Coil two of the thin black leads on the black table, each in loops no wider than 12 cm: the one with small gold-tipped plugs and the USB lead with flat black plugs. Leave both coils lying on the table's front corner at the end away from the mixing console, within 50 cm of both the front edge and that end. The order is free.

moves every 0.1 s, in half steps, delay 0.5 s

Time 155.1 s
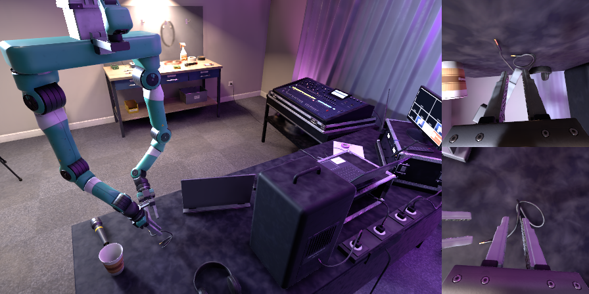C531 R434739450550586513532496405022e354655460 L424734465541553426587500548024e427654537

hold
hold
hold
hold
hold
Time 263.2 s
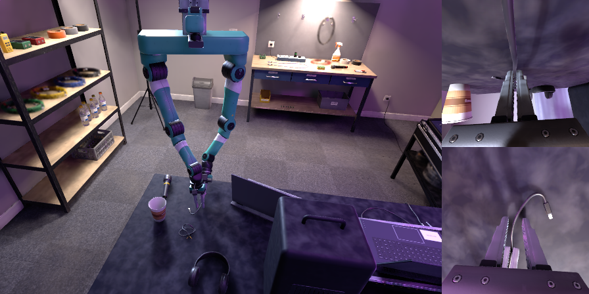C534 R481774499510599488402512513024e448668538 L483771511489565424599500486004e516679576

hold
hold
hold
hold
R500494500498500501500 L500508504508500498522
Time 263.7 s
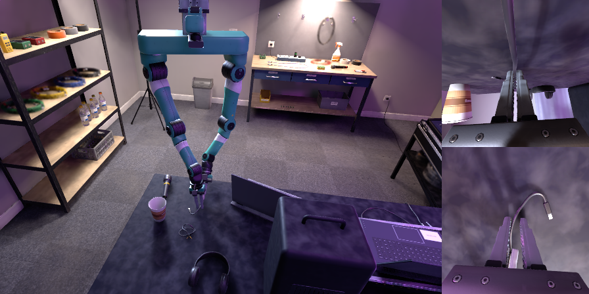C534 R481774499510599488402512513009e448668538 L483771511489565424599500486004e516679576

R500486500494502501500 L502514512516500496500
R498486501488502502500 L505516529517502497500
R499492503480502502500 L507514546
R499498503470502503500 L511510569506502499500
R500500500462504505500 L516506587504502500500
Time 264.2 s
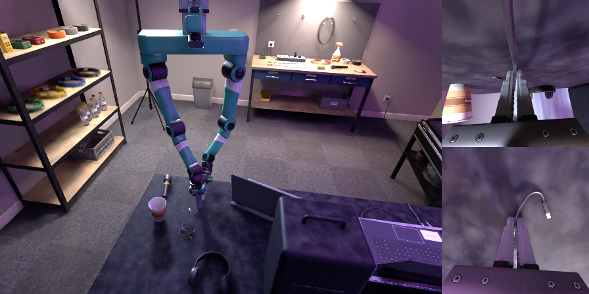C534 R481774499510599488402512513004e448668538 L483771511489565424599500486004e516679576

R501500502460504506500 L519504597
R503498501465504503500 L521502591502504499500
R502498499475502500500 L517502568
L514502545
R500500500 L508502523
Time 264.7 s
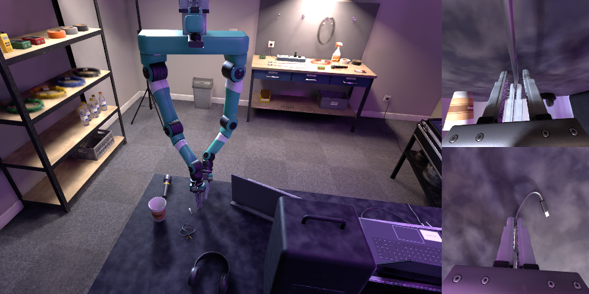C534 R481773499509597478402512513004e443673546 L484773518490571430599500485026e520679579

hold
hold
L500502504502500499474
hold
hold
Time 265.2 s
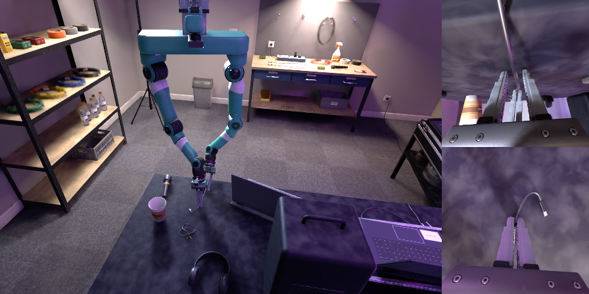C534 R481772499506590457402513512004e442675553 L488774535488571431599500483026e528679580

hold
hold
L502502499500500500500
R500500500502502499500 L503500498
R500498500513508495500 L505494497
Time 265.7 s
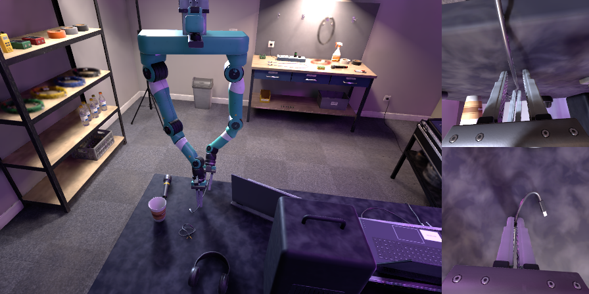C534 R481772499506590457402513512004e442675553 L488774535489572431599500484024e528679580

R502496499525516491500 L510486497
R501496497534522488500 L510484497
R502496499538524486500 L510488497
R502498499539526488500 L510494497
R501498497539532488500 L513498495
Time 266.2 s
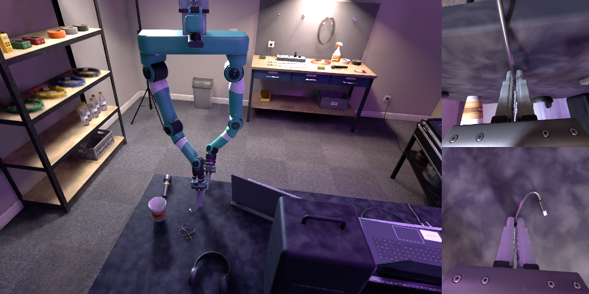C534 R481773500506590457402513513004e442675553 L488774536488572431599500483004e529679580

R501498497531562485500 L525496488498498501500
R500498496523598483500 L538494479
R499500498517626481500 L545490470497498502500
R500500500515638482500 L545490461
R500500500515642482500 L538492454496498500500
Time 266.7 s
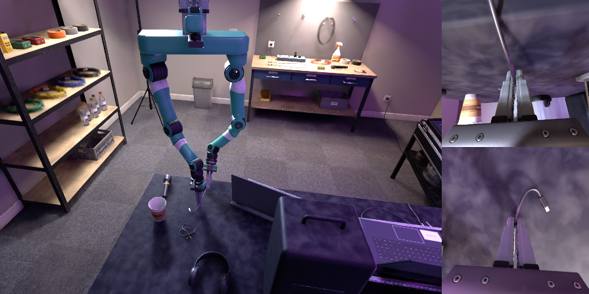C534 R481772500508597477406515530004e443673548 L490772535489572431599500484004e533678581

R500500500515642482500 L531494449
R500500500515642482500 L524496444496498500500
R500500500515642482500 L515498441
R500500500515642482500 L508498441
R499500498516642484500 L499498441497500499500
